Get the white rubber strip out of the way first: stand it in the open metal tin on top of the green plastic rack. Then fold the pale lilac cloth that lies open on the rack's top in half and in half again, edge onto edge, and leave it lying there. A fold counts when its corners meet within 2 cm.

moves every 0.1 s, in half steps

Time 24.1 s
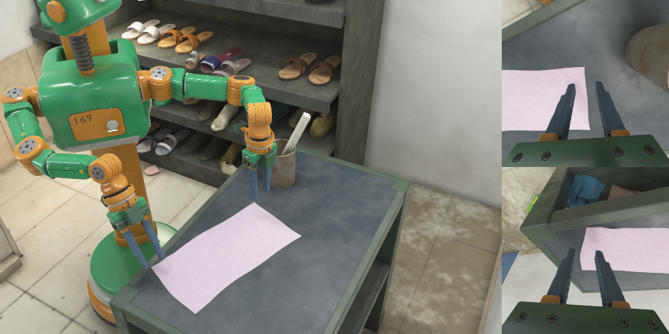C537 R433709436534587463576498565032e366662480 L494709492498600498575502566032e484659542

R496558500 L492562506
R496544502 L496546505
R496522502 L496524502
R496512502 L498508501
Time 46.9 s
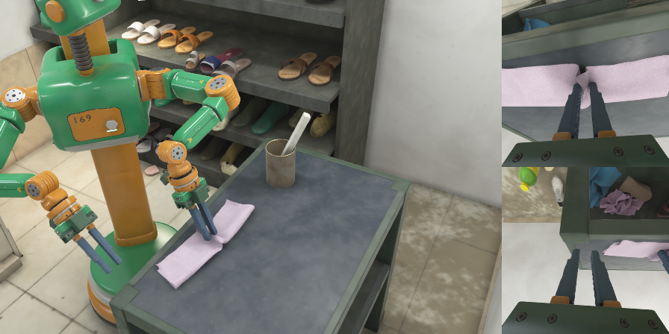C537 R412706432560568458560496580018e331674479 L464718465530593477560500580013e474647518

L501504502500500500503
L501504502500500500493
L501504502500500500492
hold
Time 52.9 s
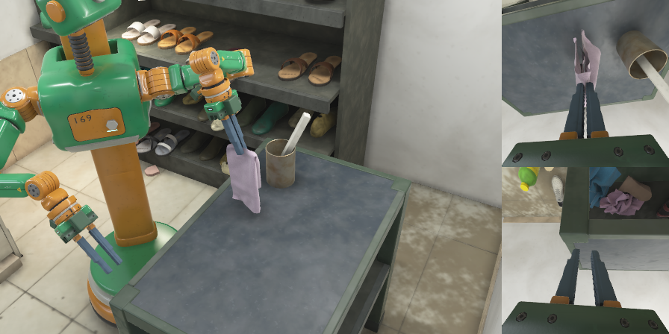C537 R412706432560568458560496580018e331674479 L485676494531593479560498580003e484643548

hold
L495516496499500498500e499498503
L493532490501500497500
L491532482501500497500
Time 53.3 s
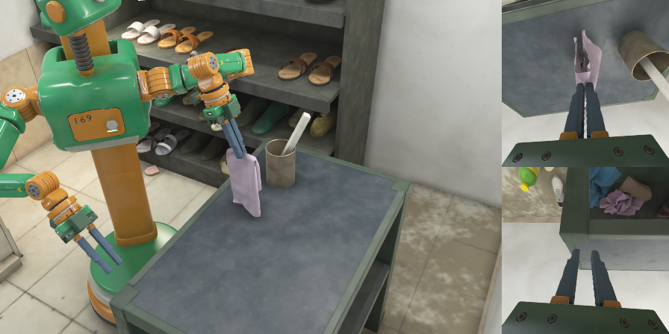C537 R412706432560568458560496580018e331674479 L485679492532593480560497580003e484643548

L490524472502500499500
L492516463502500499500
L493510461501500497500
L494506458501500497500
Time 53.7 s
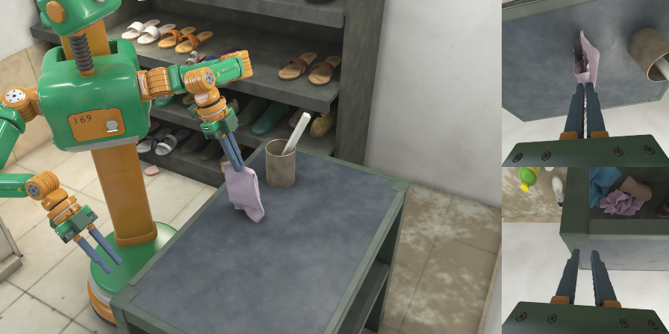C537 R412706432559568458561496580018e331674479 L483683485533593482560494580003e483641542

L494504458501500497500
L495504460501502497500
L496504466
L496502480500500500500
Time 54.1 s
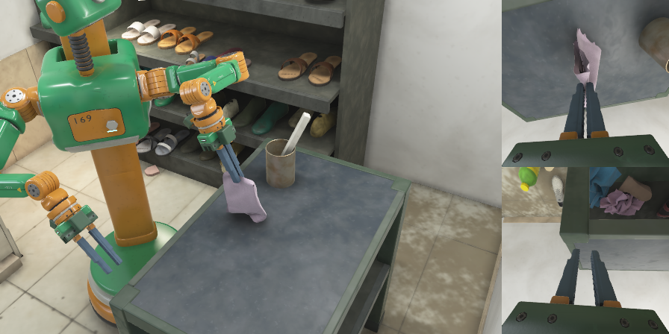C537 R412706432559568458561496580018e331674479 L483685477535592483560492580003e480638534

L496498493500500500500
L498498501
hold
hold
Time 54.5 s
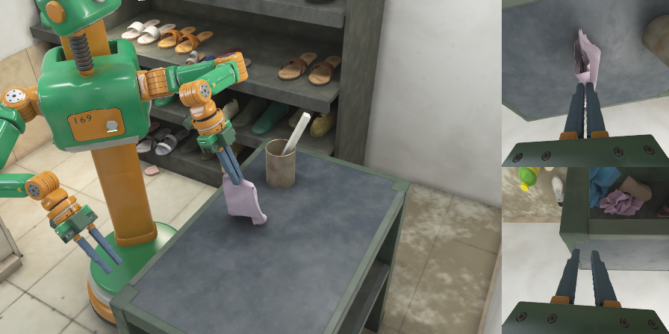C537 R412706432560568458560496580018e331674479 L483684476534592483560492580003e480638533

hold
hold
L498504488503500496500
L498510474506500494500
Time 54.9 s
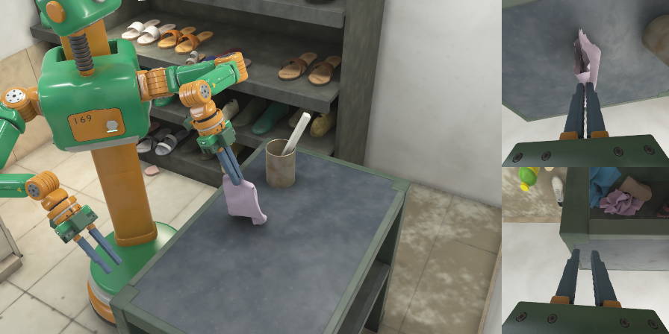C537 R412706432560568458560496580018e331674479 L483685475535592484560491580003e479638532

L496514466508500494500
L496512466508500494500
L498510470506500494500
L498508474504502495500
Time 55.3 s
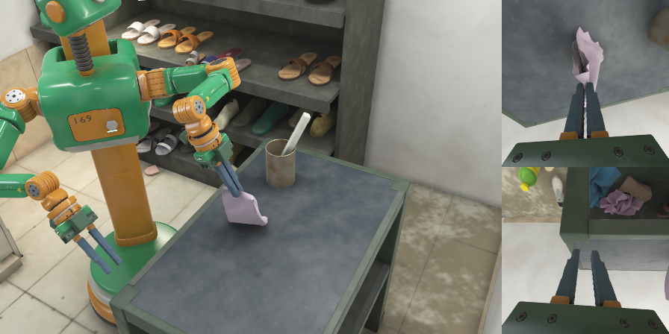C537 R412706432560568458561496580018e331674479 L482688468539592490559484579003e474637523

L498506483503502496500
hold
hold
hold
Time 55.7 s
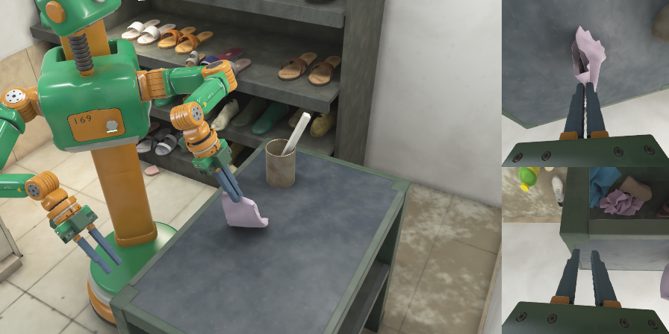C537 R412706432560568458560496580018e331674479 L482689466540591491559482578003e473637520

hold
L492486506
L485476510
L478476514e495482503
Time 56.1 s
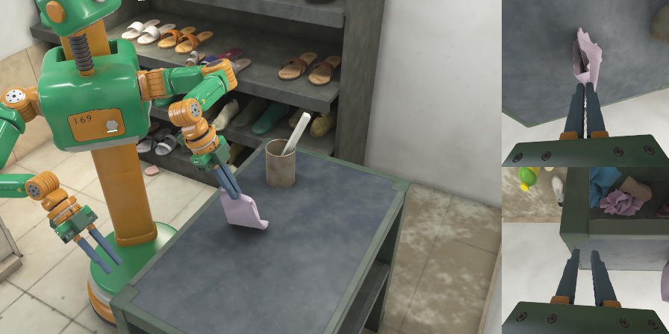C537 R412706432560568458560496580018e331674479 L481686466540591491559482578003e473636521

L472486515
L466494518
L465498519
L464500517
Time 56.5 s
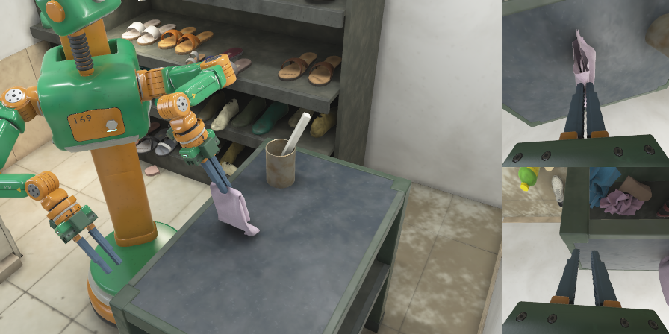C537 R412706432560568458560496580018e331674479 L475684470541591491559482579003e472634521

L464500517
L465500516
L470500516
L481500510
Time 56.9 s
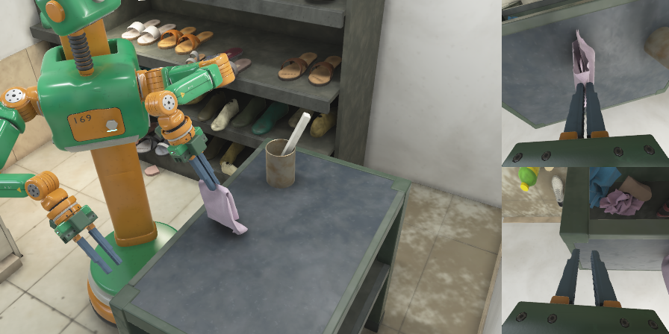C537 R412706432560568458560496580018e331674479 L468684473540591491559482579003e471633521

hold
hold
L499500503
hold
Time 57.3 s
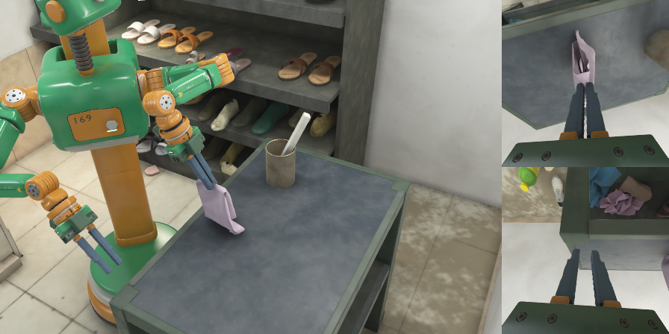C537 R412706432560568458560496580018e331674479 L467684473540591491559482579003e471633521

hold
hold
L491506491
L483512480501500497500
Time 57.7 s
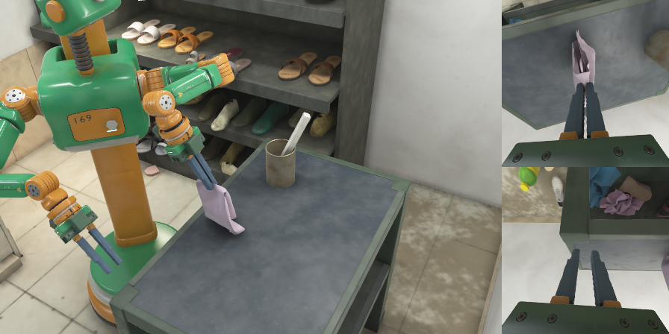C537 R412706432560568458560496580018e331674479 L467685472540591491559482579003e471633520

L477516474
L477516474502500499500
L479514477
L483512480
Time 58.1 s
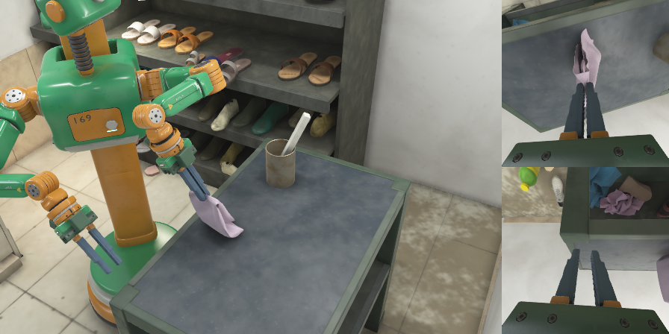C537 R412706432560568458561496580018e331674479 L462688467541591493559479578003e466634514

L489506488499500498500
hold
L498500501
hold
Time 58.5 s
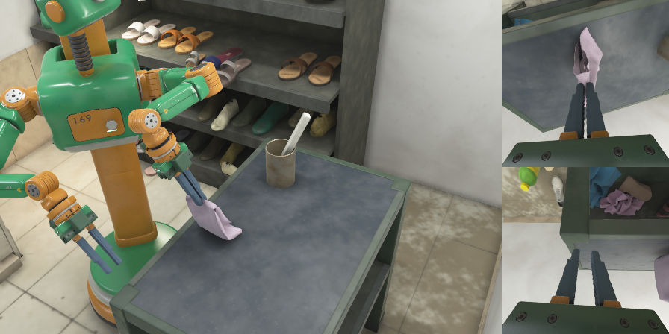C537 R412706432560568458560496580018e331674479 L461689465542590493558479579003e464634512

hold
hold
hold
L492478484492500506500
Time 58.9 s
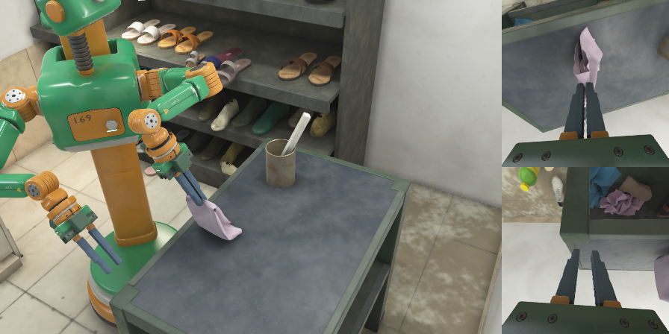C537 R412706432560568458560496580018e331674479 L461689465542590493558479579003e464634512

L484458465484500513500
L479450452479500516500
L479456448476502515500
L479468448476502515500
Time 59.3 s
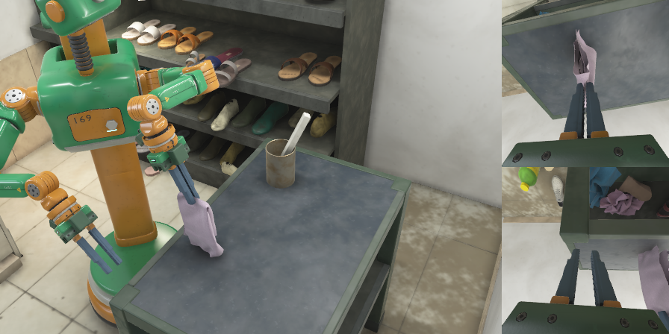C537 R412706432560568458560496580018e331674479 L457680456532593481560496580003e462632512

L480484449476500515500
L479496452478500514500e496502497
L483504459479500516500
L497516481481500515500
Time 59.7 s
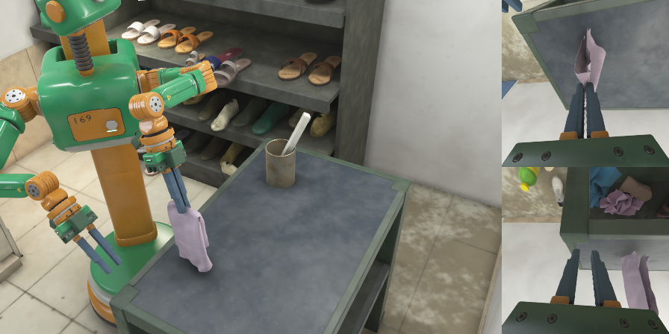C537 R412706432560568458560496580018e331674479 L454679446523592467559514580003e462633511

L511528508483500511500
L522530529489502508500
L527526538492500506500
L530520543
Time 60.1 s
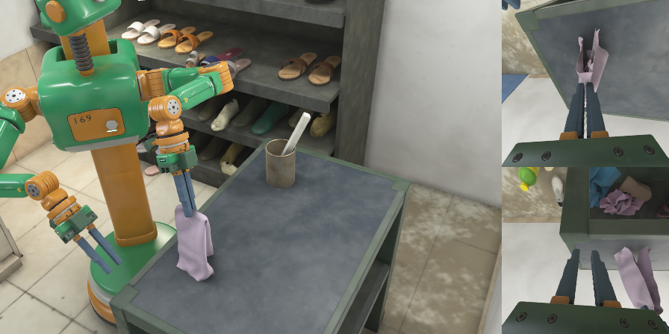C537 R412706432560568458560496580018e331674479 L457684449516589458558526577003e472637519

L529516546
L531514547
L533516546
L534524548
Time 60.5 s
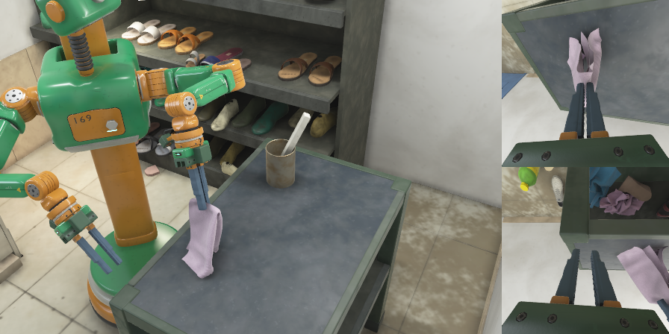C537 R412706432560568458560496580018e331674479 L464688459516589458558527577003e479640529

L533534546
L532544544
L529552541
L529554541
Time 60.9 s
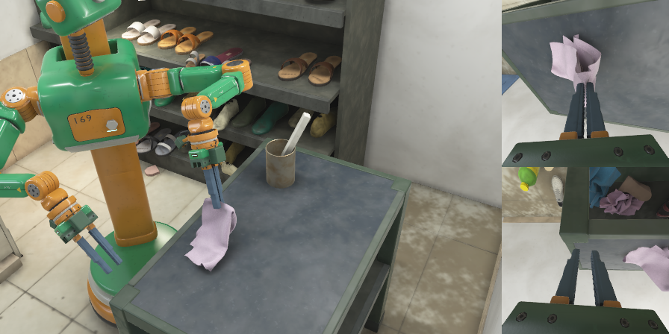C537 R412706432560568458560496580018e331674479 L471697468516589458558526577003e483647539

L528554540
L528554540
L527552538
L527546538
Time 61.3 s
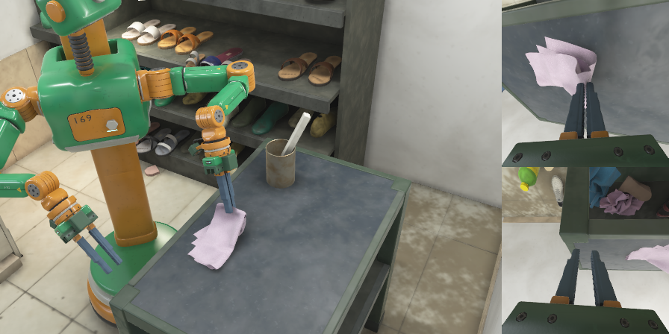C537 R412706432560568458560496580018e331674479 L477708476515589458558526577003e485653549

L525538539
L524528537
L521518532
L512508519
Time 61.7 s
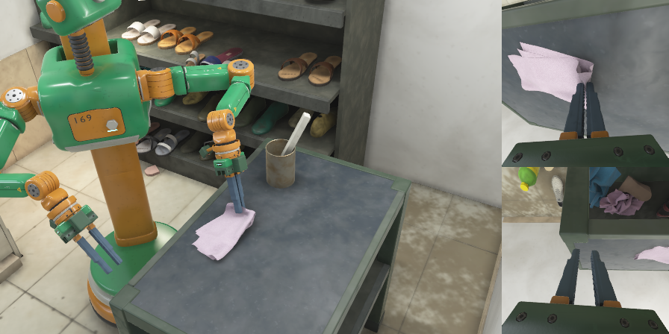C537 R412706432560568458560496580018e331674479 L482715483515589458558526577003e485656557

L504502507
hold
hold
L498498501499500498500
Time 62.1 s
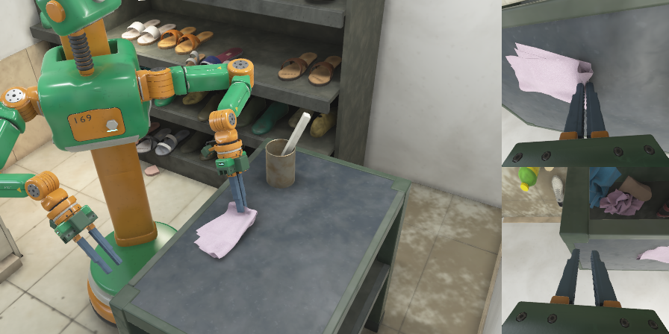C537 R412706432560568458560496580018e331674479 L483715484516590458558526577003e485656558

L498498501499500498515
hold
hold
hold
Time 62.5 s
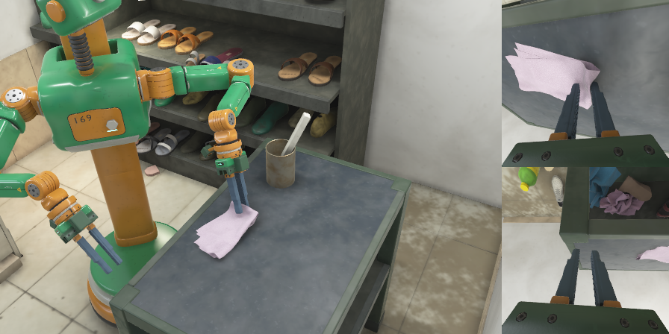C537 R412706432560568458560496580018e331674479 L483715484516589458558526577018e485656558

L496496502500500500504
L494474510
L490450515503500501503
L477452499512504505500
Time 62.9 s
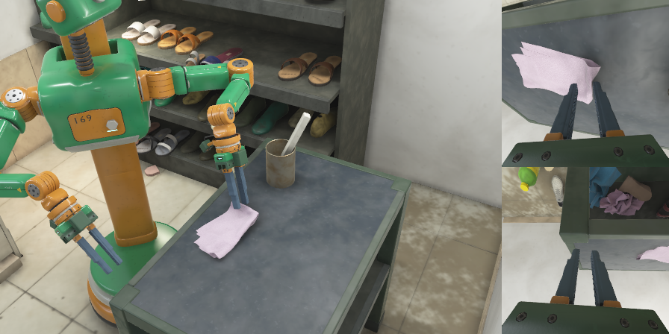C537 R412706432560568458560496580018e331674479 L482710485516590459558526578025e484656560

L462468475521506509500
L453486457529508512500e500458401
L451496451532508513503
L453500450532510513500
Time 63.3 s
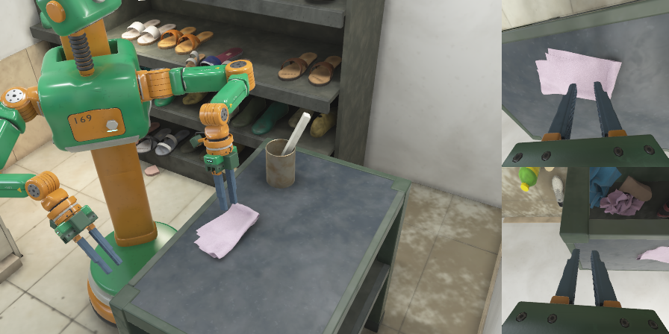C537 R412706432559569458561496579018e331674479 L474706478507597476560515579028e484648541

L451502449531510515500
L451502449530508514500
L451500451530508514503
L457500457526508511500
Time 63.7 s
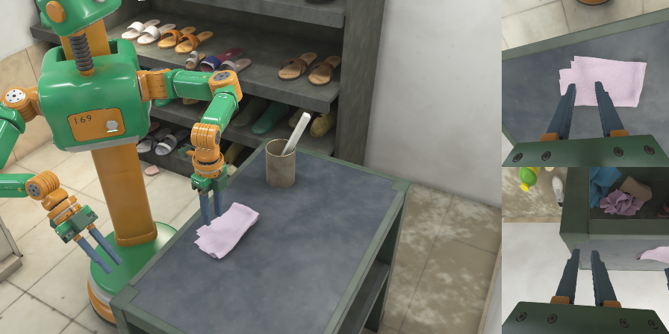C537 R412706432559568458561496579018e331674479 L464706467497600499564503577031e474645518

L463500461522508511500
L469502467518506509500
L474502476514504506500
L483502489509502504500e386532443
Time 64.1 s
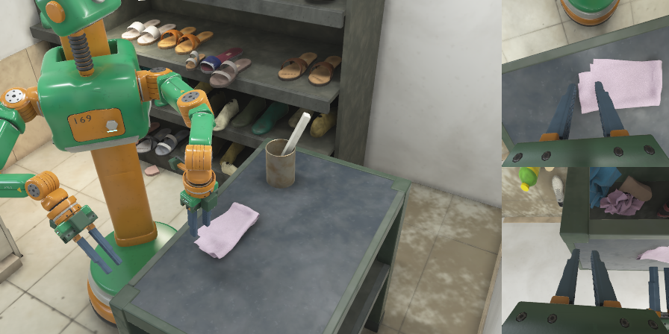C537 R412706432559568458561496579018e331674479 L458706459490598514567496574031e455649502

L491502500e419526466
L496498502e465512489
Le495502498
hold
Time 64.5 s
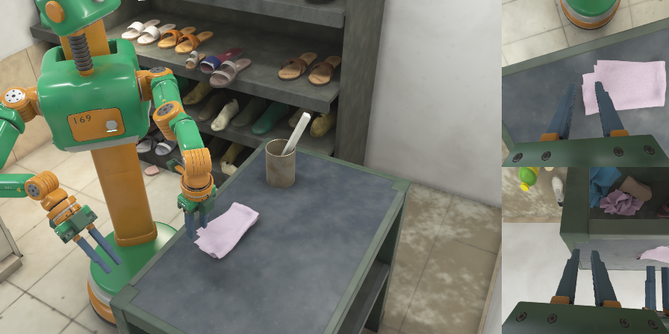C537 R412706432560568458560496580018e331673479 L457706459489598516568496573031e445652497

hold
hold
hold
hold
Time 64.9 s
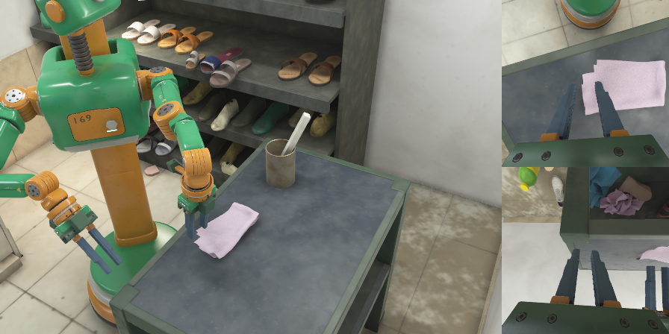C537 R412706432560568458560496580018e331673479 L457706459489598516568496574031e445652497

Le514496504
L500500504e524494508
L503502501497502495500e547488520
L499504503490502489500e578478536
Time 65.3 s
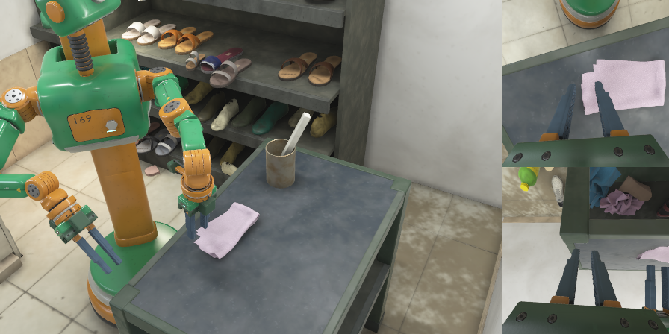C537 R412706432560568458560496580018e330673479 L457707459490598516568495573031e450650499

R499500503 L497506506483502484500
L493512513483502480500
L495510507480502479500
L496510505481502481500
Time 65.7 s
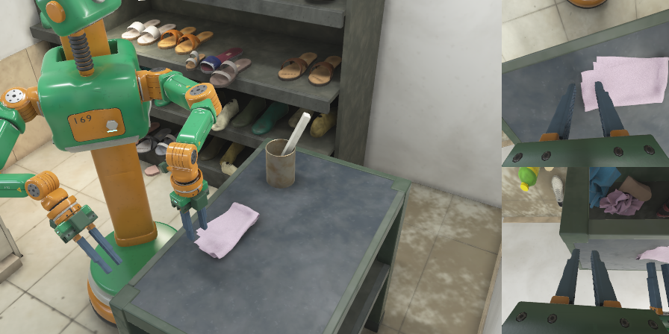C537 R412706432560568458560496580018e330674479 L457709459505600503568495573031e464645508

L496510505484502483500
L496506505489502488500
L497504504494500494500
hold
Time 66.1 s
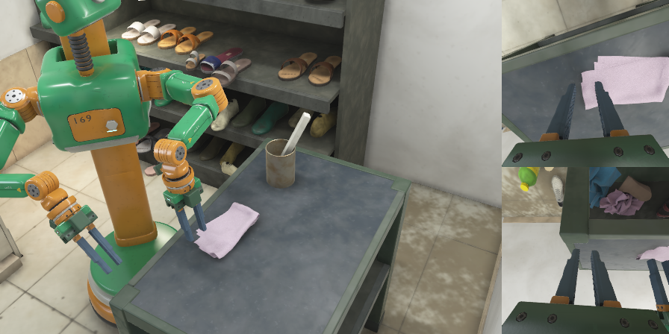C537 R412706432560568458560496580018e331674479 L456710460514599494568495573031e467644510

hold
hold
L497506504
L496528505
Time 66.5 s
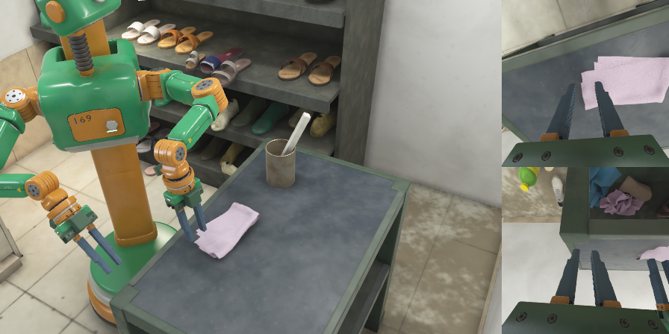C537 R412706432560568458560496580018e331674479 L456711460514599494568495573031e467644510

L494542506
L496532505
L497514504
L499506503
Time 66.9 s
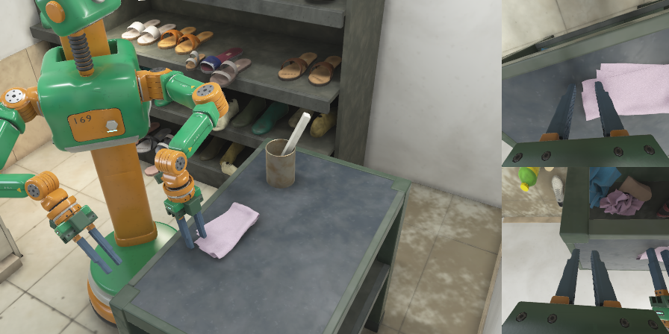C537 R412706432560568458560496580018e331674479 L455717460514599494568495573031e467647510

hold
L500504500
L500506500
L499506503
